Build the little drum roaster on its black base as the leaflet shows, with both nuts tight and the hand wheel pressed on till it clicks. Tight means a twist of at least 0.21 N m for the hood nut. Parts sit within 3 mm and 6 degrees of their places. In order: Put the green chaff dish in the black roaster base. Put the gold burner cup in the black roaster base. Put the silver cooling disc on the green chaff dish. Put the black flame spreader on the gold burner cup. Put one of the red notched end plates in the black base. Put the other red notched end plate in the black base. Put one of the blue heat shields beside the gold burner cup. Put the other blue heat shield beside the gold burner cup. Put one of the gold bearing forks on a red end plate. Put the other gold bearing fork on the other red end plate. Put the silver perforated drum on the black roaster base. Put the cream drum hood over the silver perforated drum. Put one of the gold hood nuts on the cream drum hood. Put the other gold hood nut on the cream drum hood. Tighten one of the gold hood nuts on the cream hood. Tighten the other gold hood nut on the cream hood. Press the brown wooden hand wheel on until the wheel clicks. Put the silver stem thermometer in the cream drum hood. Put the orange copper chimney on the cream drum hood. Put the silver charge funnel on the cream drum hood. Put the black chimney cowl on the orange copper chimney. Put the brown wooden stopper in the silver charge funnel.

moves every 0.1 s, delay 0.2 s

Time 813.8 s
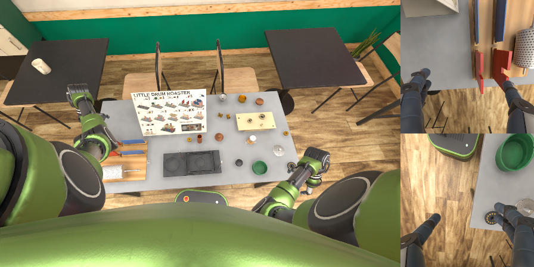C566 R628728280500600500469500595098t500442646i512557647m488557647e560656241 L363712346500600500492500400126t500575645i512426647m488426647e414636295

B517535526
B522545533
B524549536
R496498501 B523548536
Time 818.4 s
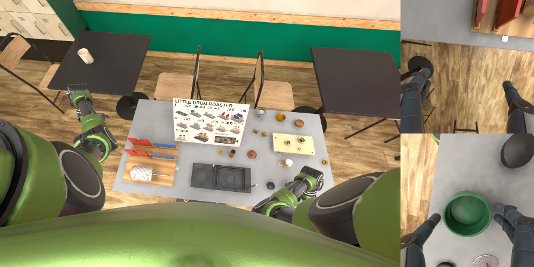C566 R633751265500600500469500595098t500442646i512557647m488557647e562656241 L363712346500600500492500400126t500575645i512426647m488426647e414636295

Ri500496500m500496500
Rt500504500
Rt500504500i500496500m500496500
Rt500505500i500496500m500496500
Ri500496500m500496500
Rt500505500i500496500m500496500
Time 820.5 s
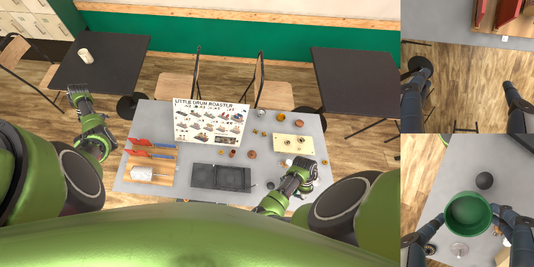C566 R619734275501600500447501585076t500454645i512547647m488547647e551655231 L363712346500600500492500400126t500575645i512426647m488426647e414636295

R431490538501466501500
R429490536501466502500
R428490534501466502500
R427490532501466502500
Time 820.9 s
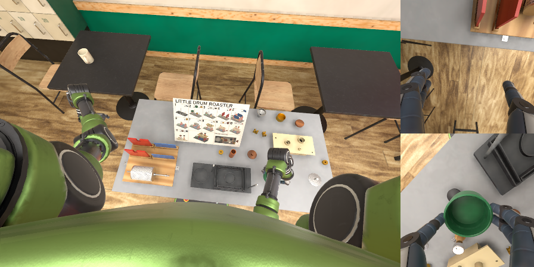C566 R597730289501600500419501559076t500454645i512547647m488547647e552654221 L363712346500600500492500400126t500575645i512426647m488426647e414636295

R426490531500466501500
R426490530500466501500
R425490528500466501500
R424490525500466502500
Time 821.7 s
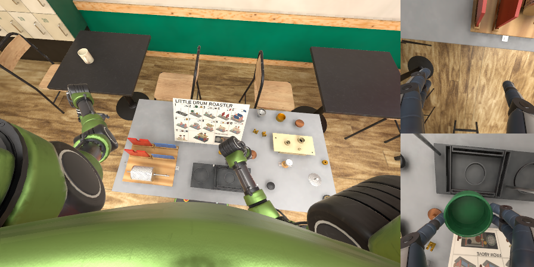C566 R548723308501600500401501486076t500454645i512547647m488547647e564655227 L363712346500600500492500400126t500575645i512426647m488426647e414636295

R421490509500466501500
R425493495500468502500
R432499479500472502500
R451511459500481502500
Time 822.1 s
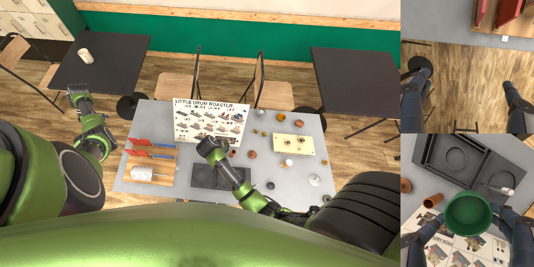C566 R522720313501600500414501450076t500454645i512547647m488547647e561656237 L363712346500600500492500400126t500575645i512426647m488426647e414636295

R471524445
R487541446
R495552457
R499552473
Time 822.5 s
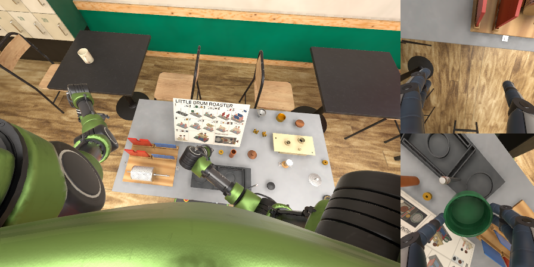C566 R504723302500600500429500430076t500454645i512547647m488547647e561656238 L364712346500600500492500400126t500575645i512426647m488426647e415636295

R499543487
R500526495
hold
R501504498500500500500
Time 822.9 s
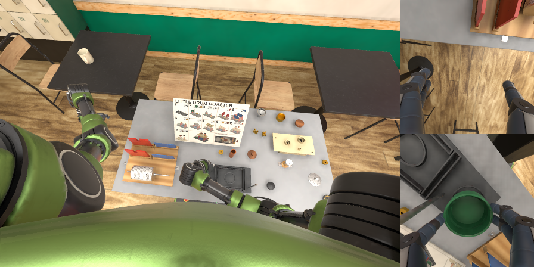C566 R503739292500600500429500429076t500454645i512547647m488547647e561656238 L363712346500600500492500400126t500575645i512426647m488426647e414636296

R501500498
hold
hold
hold
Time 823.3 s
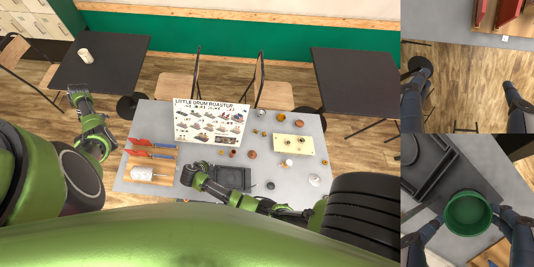C566 R503742291500600500429500429076t500454645i512547647m488547647e561656238 L364712346500600500492500400126t500575645i512426647m488426647e415636295

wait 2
R501500499
R501503499
R502505499500500501500
R502506500
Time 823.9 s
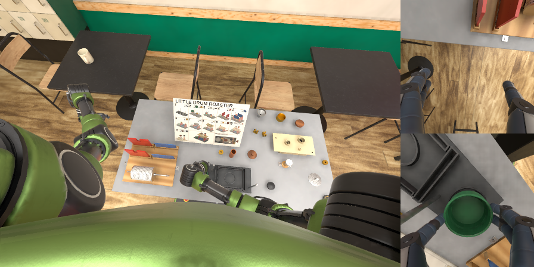C566 R503742291500600500429500429076t500454645i512547647m488547647e561656238 L364712346500600500492500400126t500575645i512426647m488426647e415636295

R502506500
R501506499
R500505499
R500505499
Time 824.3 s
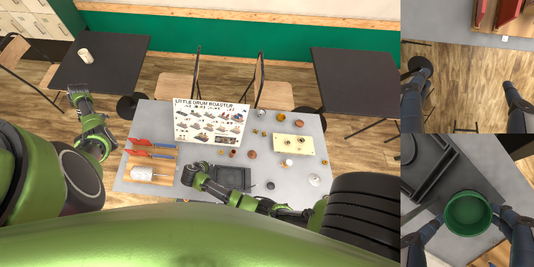C566 R503744292499600500429499429076t500454645i512547647m488547647e560656238 L364712346500600500492500400126t500575645i512426647m488426647e414636295

R501505499
R501505499
hold
hold
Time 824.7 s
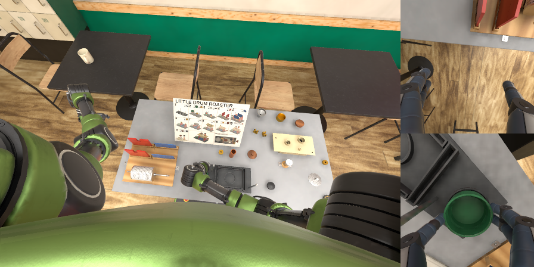C566 R503746291499600500429499429076t500454645i512547647m488547647e560656239 L364712346500600500492500400126t500575645i512426647m488426647e415636295

hold
R501501499t500513499i500489499m500488499
Rt500504500i500496500m500496500
Rt500499500i500501500m500501500
Rt500498500i500502500m500502500
Rt500497500i500503500m500503500
Rt500496500i500504500m500504500
Rt500493500i500506500m500506500
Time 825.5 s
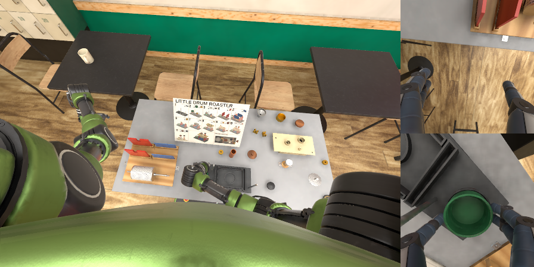C566 R503747292499600500429499429080t500452645i512549646m488549647e559656239 L364712346500600500492500400126t500575645i512426647m488426647e415636295

R500499499i500503500m500503500
hold
hold
R501497499 L500499500501500501500
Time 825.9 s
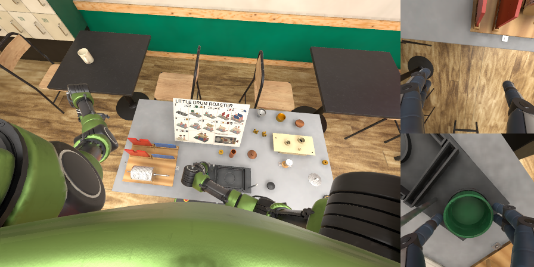C566 R503747291499600500429499429092t500445645i512554647m488554647e559656239 L364712346500600500492500400126t500575645i512426647m488426647e414636295

R501483499 L496500508505500503500
R501467499 L493500516510498505500
R501449499 L495495523515488507500
R501437499 L500489527519475507500
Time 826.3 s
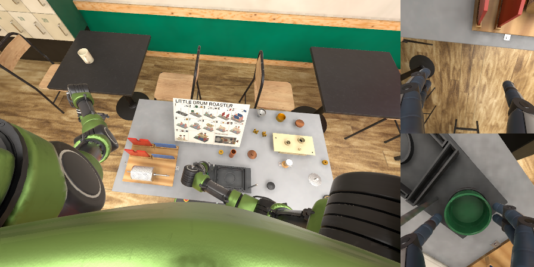C566 R503745291499600500429499430092t500445645i512554647m488554647e560656239 L363712347498600502492502400126t500575645i512426647m488426647e415636295

R502430499 L504484527522466506500
R504429500 L506481526523462504500
R514434507 L509480522522460501500
R526443517 L511479519520459498500
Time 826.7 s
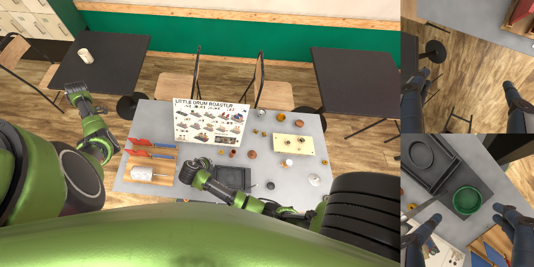C566 R503724292498600500429499429092t500445645i512554647m488554647e565656236 L362709357487597521518523404126t500575645i512426647m488426647e416638293

R541459527 L514479513518459495500
R551473534 L517479509516458492500
R557485538 L522479504514458489500
R560491540 L526479500512458486500
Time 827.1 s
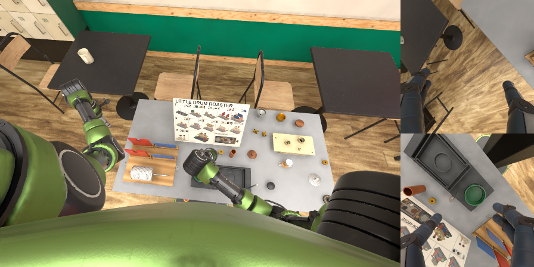C566 R511707298498600500429498429092t500445645i512554647m488554647e568656233 L365703364475591533558542430126t500575645i512426647m488426647e420642288

R561494541501499499500 L531478494509459483500
R561495541 L536477490507460480500
R561496542 L542476484503460478500
R561496542 L547474478500461476500
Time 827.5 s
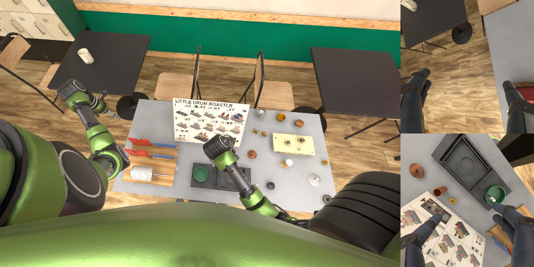C566 R532704314498600499430498429092t500445645i512554647m488554647e566655228 L375695364473591532591535477126t500575645i512426647m488426647e425647281

R561496542 L552472471497462476500
R562496541 L556471465494463477500
R561495542 L558472459490465480500
R561495542 L558473455487465483500
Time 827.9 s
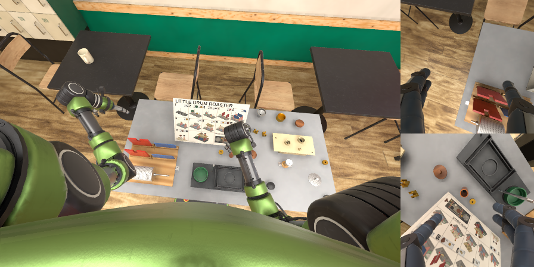C566 R549703326498600499430498429092t500445645i512554647m488554647e562656230 L389687357484596523598513515126t500575645i512426647m488426647e429650275

R561495542 L556474455487464486500
R562496542 L553474459488462490500
R561496541 L546475469491460493500
R561495541 L539476480495460496500
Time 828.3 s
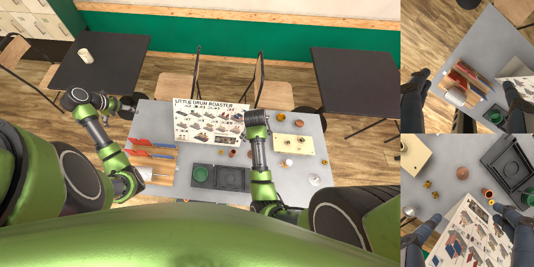C566 R568701340498600499430498429092t500445645i512554647m488554647e559656241 L408679343496600507585499552126t500575645i512426647m488426647e438654264

R561495542501500499500 L530480489498465498500
R561495542 L521485494500473499500
R560495542 L512491497500484499500
R559494542
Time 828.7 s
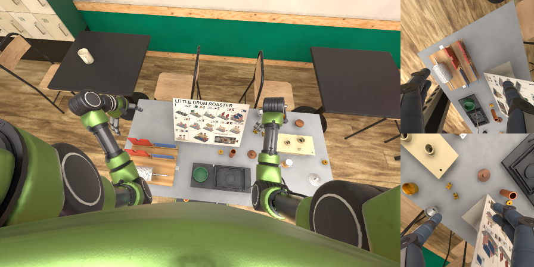C566 R588700355498600499430498429092t500445645i512554647m488554647e561655256 L420671337500600500556500583126t500575645i512426647m488426647e445656255

R559494541501500499500
R559494541
R559494541
R559494541
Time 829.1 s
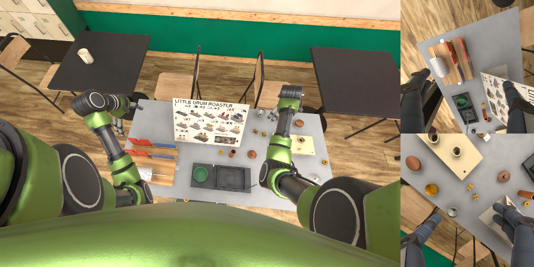C566 R607699369499600499430499429092t500445645i512554647m488554647e568650272 L422670337500600500547500588126t500575645i512426647m488426647e446656253

R559494540
R557494539
R549495533501500499500
R537496525
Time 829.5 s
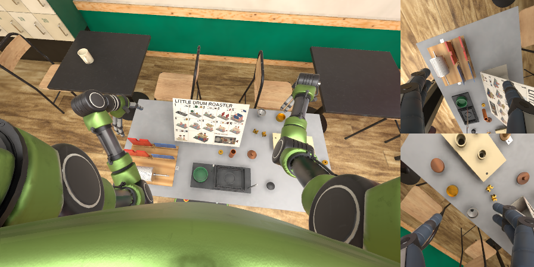C566 R626697383499600499430499429092t500445645i512554647m488554647e579639289 L422670336500600500547500588126t500575645i512426647m488426647e446656253

R522497515
hold
hold
hold
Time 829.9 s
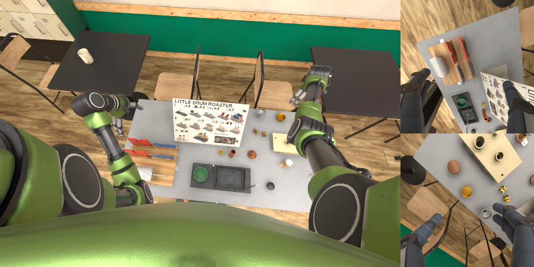C566 R638696391499600500430499429092t500445645i512554647m488554647e589625302 L422670336500600500547500588126t500575645i512426647m488426647e446656252

hold
hold
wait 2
R498498499 L499500498
hold
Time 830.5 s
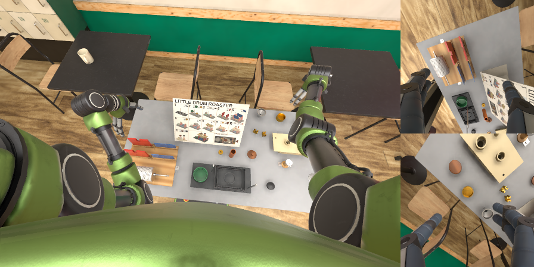C566 R638696392500600500430500429092t500445645i512554647m488554647e589624302 L422670336500600500547500588126t500575645i512426647m488426647e446656252

hold
L500499498
hold
hold
hold
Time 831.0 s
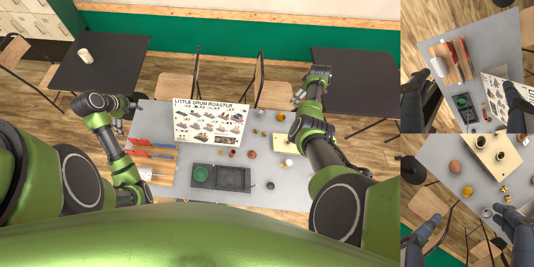C566 R638696392500600500430500429092t500445645i512554647m488554647e589625302 L422670336500600500547500588126t500575645i512426647m488426647e446656252

R500500498 L499501499
R499504498e501504501 L499505499e499505501
R499510498e501510501 L499511499e499512502
R499517498e500518502 L499518499e499520502
R499524499e501522502 L499525499e500524501
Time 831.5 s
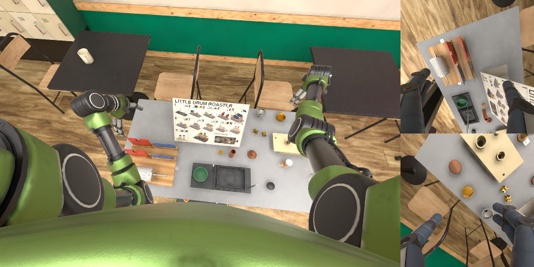C566 R638696392500600500430500429092t500445645i512554647m488554647e589624302 L422670336500600500547500588126t500575645i512426647m488426647e446656252

R500530499e501523503 L500531499e501527499
R500531499e501523503 L500532499e501528499
R500529499e501524503 L500530499e500528500
R499529498e501525502 L499529499e500528500
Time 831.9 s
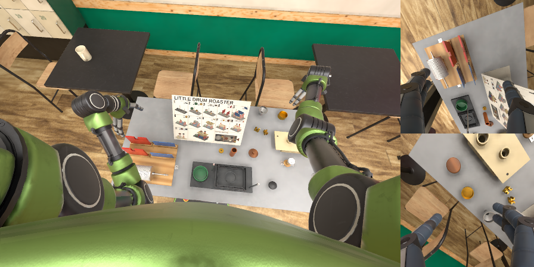C566 R638697392500600500430500429092t500445645i512554647m488554647e589623302 L422671336500600500547500588126t500575645i512426647m488426647e446655252

R499526498e500525502 L499527498e500527501
R499526499e501524502 L499527499e500527501
R499524499e500525502 L500525499e499527502
R499525499e501525502 L500526499e499527502
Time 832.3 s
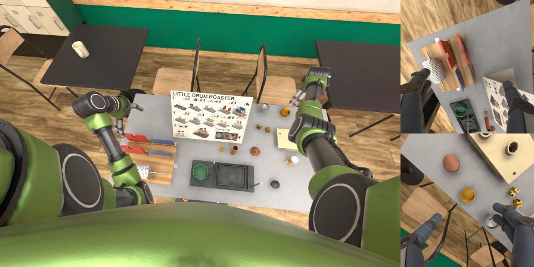C566 R638698392500600500430500429092t500445645i512554647m488554647e589623303 L422672336500600500547500588126t500575645i512426647m488426647e446655251

R499526499e500525502 L500526499e500527501
R499526498e501525502 L499527499e500527501
R500525499e501525502 L499526499e500527501
R500525499e501525502 L499527499e500527501
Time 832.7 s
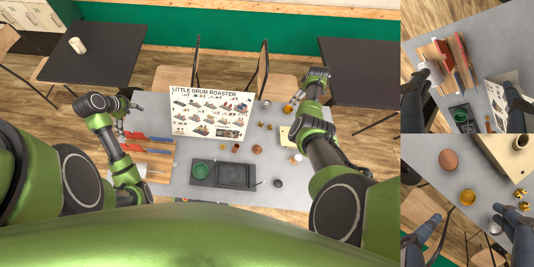C566 R638698392500600500430500429092t500445645i512554647m488554647e589623303 L422671336500600500547500588126t500575645i512426647m488426647e446655251

R500526499e501525502 L500526499e499527501
R499526498e500526501 L500526499e500527501
R499526498e500525501 L500526499e500527501
R499523499e500525501 L499524499e499526502
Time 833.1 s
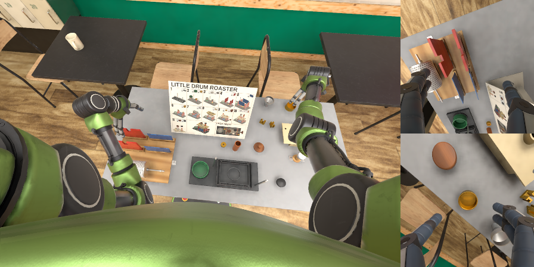C566 R638698392500600500430500429092t500445645i512554647m488554647e589623303 L422672336500600500547500588126t500575645i512426647m488426647e446655252

R500519499e500526501 L499520499e498526504
R500512499e500520500 L499513499e498520504
hold
hold
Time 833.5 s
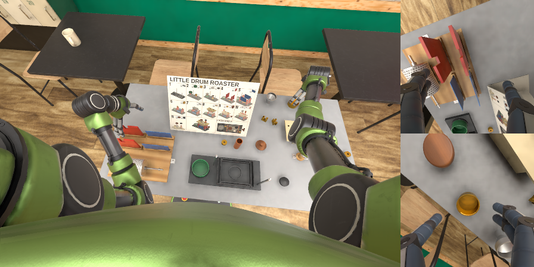C566 R638697392500600500430500429092t500445645i512554647m488554647e589623303 L422671336500600500547500588126t500575645i512426647m488426647e446655252

hold
hold
R499491499t500506500i500492500m500493500
R499485499i500489500m500489500
R500488498t500506500i500495500m500495500
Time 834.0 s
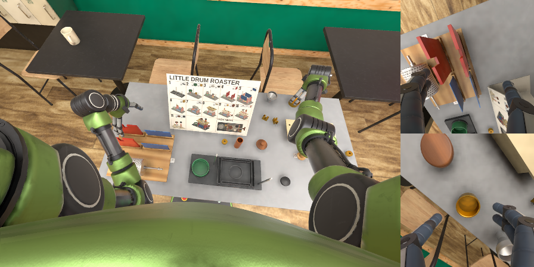C566 R638696392500600500430500429092t500445645i512554647m488554647e589625302 L422670336500600500547500588126t500575645i512426647m488426647e446656252

R500498496t500506500i500495500m500495500
R501506496t500503500i500499500m500499500
R500510497t500508500i500494500m500494500
R500508498t500503500i500498500m500498500
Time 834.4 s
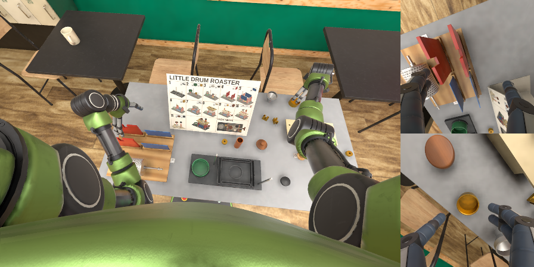C566 R638693392500600500430500429075t500453645i512545647m488546647e589626301 L422670336500600500547500588126t500575645i512426647m488426647e446656252

Rt500509500i500493500m500494500
Rt500499500i500501500m500501500
Rm500501500
R499499499
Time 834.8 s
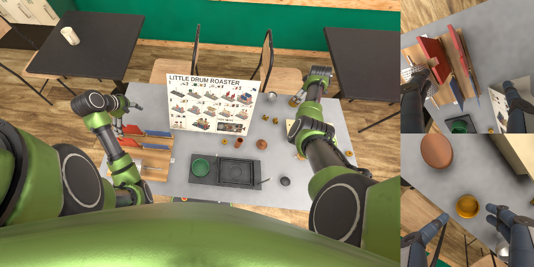C566 R638696391500600500430500429064t500460645i512540647m488541647e589625301 L422670336500600500547500588126t500575645i512426647m488426647e446656252

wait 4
R499506499
R499514499
R499521498
R499523498
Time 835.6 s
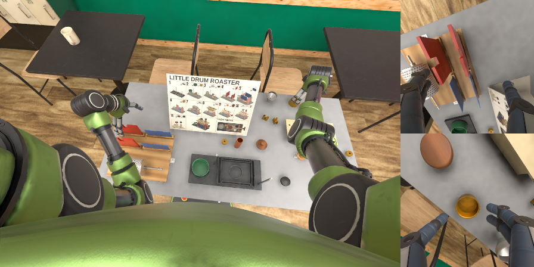C566 R638696391500600500430500429069t500456645i512543647m488543647e589625302 L422670336500600500547500588126t500575645i512426647m488426647e446656252

R499520498
R499514498
R499507499
hold
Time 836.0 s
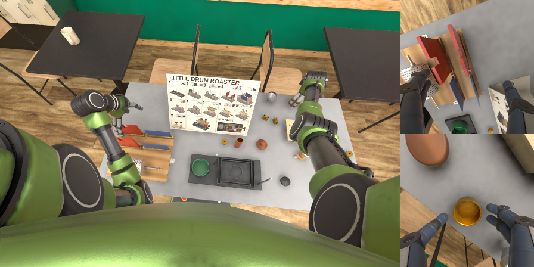C566 R638704391500600500430500429069t500456645i512543647m488543647e590623304 L422670336500600500547500588126t500575645i512426647m488426647e446656252

hold
hold
hold
R500499498t500506500i500495500m500495500
hold
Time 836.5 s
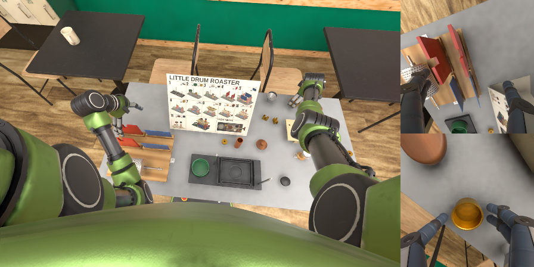C566 R638706391500600500430500429069t500456645i512543647m488543647e590621305 L422670336500600500547500588126t500575645i512426647m488426647e446656252

Ri500495500m500495500
Rt500505500i500495500m500495500
Rt500505500i500495500m500495500
Rt500505500i500495500m500495500
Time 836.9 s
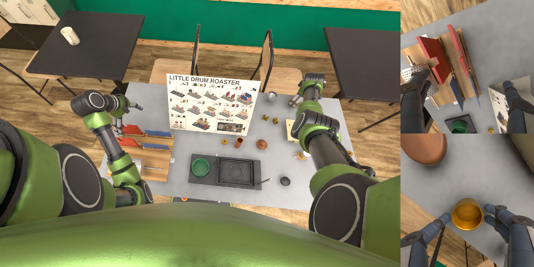C566 R638706391500600500430500429059t500462645i512538647m488538647e590621305 L422670336500600500547500588126t500575645i512426647m488426647e446656252

Rt500505500i500495500m500495500
Rt500499500i500495500m500499500
Rt500502500i500498500m500498500
Rt500509499i500494499m500493499
Rt500516497i500490498m500488498
Rt500517496i500488497m500487497
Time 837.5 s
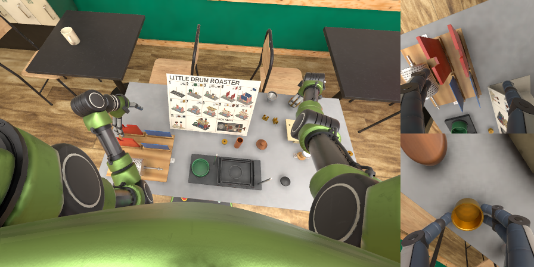C566 R638706391500600500430500429050t500466645i512533647m488533647e590621305 L422670336500600500547500588126t500575645i512426647m488426647e446656252

R499491499t500517496i500486497m500486497
R498477499
R493461499t500517496
R484448497
R471446495500501500500
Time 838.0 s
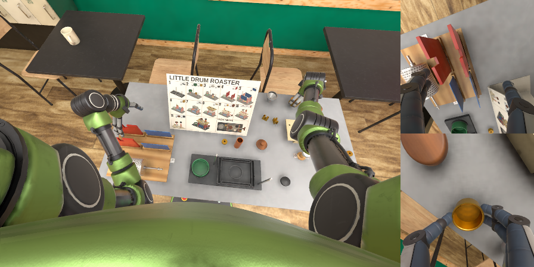C566 R638704391500600500430500429048t500467645i512532647m488533647e590623303 L422670336500600500547500588126t500575645i512426647m488426647e446656252

R457451492499502500500
R446462489499503500500
R439474485499503500500
R436484481500503500500
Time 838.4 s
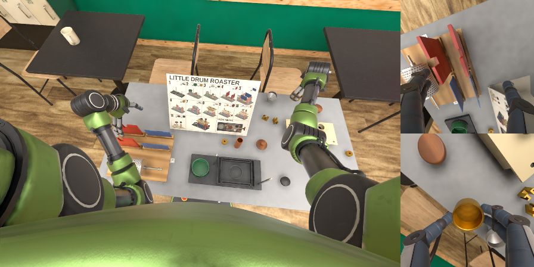C566 R631688390500600501429500429048t500468645i512532647m488533647e584631298 L422670336500600500547500588126t500575645i512426647m488426647e446656252

R436492476500503500500
R437496471499503501500
R439499466499503501500
R443501461499504501500
